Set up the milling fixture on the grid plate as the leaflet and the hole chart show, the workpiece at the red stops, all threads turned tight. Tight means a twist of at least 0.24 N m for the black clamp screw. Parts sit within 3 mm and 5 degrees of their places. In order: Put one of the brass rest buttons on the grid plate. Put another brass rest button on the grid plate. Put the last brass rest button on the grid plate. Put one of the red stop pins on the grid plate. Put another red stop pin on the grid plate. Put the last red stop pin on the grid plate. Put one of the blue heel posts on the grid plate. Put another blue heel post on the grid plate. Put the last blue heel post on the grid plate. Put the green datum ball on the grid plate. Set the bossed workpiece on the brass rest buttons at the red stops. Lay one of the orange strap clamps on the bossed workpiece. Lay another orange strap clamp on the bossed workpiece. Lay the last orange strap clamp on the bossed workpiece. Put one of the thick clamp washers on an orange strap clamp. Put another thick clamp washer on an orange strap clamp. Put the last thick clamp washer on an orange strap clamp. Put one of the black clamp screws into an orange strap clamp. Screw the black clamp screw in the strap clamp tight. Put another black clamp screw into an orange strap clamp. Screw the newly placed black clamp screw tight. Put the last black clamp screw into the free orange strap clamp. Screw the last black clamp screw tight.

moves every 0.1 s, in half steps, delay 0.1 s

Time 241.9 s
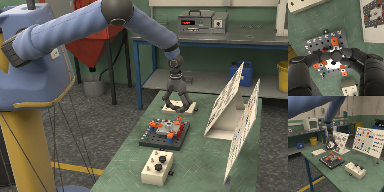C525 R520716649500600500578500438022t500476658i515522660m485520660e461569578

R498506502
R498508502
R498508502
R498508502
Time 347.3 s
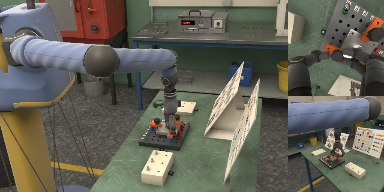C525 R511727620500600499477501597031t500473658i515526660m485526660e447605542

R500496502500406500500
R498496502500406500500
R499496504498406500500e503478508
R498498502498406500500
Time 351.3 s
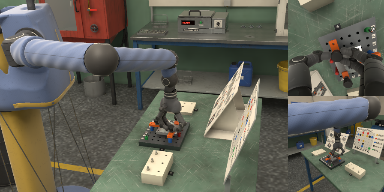C525 R512727621501600499438501579022t500477659i515521660m485521660e447606542

R498498500502598500500
R498498500500596500500e497524492
R498498500500596500500
R498498502500598500500e500518498
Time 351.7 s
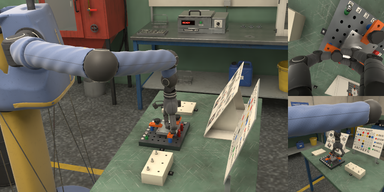C525 R511727621500600500498500600022t500477659i515521660m485521660e446609540

R498498502500596500500
R498498502500596500500
R498498502500596500500e497520492
R498498500500596500500
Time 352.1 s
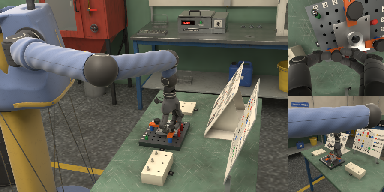C525 R511727621500600499566500575022t500477659i515521660m485521660e446614540

R498498502500598500500
R498498502500596498500e497518494
R498498500500596498500
R498498500502596500500
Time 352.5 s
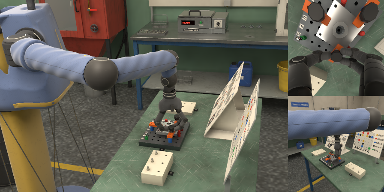C525 R511727621501600499600499503022t500477659i515521660m485521660e446618539

R498498500502582500500t500503499i500497499m500497499
R498498500500544500500t500501500i500499500m500499500
R498498500500506500500t500499500i500501500m500501500
R498498500500480500500t500498500i500503500m500503500
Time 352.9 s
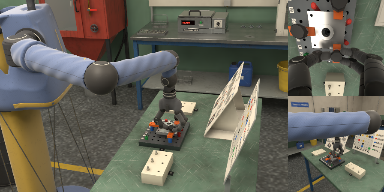C525 R511727621500600500594499466023t500476659i515521660m485521660e445621539

R498498500500458500500t500496500i500504500m500504500
R498498500498432500500e505458505
R498498500498412500500
R498494502500406500500t500500499i500502500m500502500
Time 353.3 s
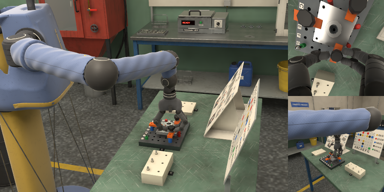C525 R511727621501600499600499505030t500472659i515525660m485525660e446617539

R496498501500406502500t500501500e500488502
R500496500498406500500
R500496502500406500500
R500496502500404500500e500484502
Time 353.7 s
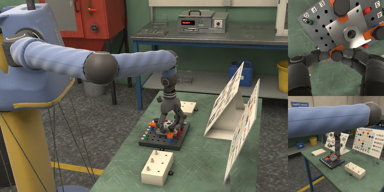C525 R511727621500600500565500576031t500473659i515526660m485526660e446611540

R498498500498406500500
R498496502498406500500
R500496502500406500500e503486506
R501496504500406500500
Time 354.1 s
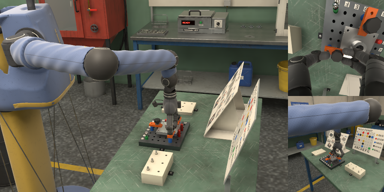C525 R511727620500600499508501600031t500473659i515526660m485526660e446608541

R501496504498406500500e506482509
R498498502498406500500
R500496502500406500500e503482508
R499496504500406500500
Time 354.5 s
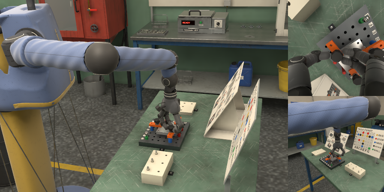C525 R512727621500600499440501580031t500473659i515526660m485526660e447604542

R499496504498406500500
R499498504498406500500e503478508
R499496504500406500500
R499496504500404500500
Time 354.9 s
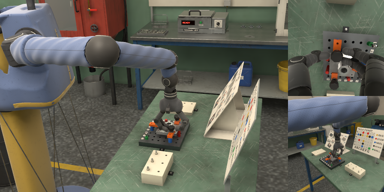C525 R512727621500600499402500521031t500473659i515526660m485526660e448599544

R498498502500404500500e504480510
R498496502498402500500
R497496505498402500500
R497498505500402500500e504480512
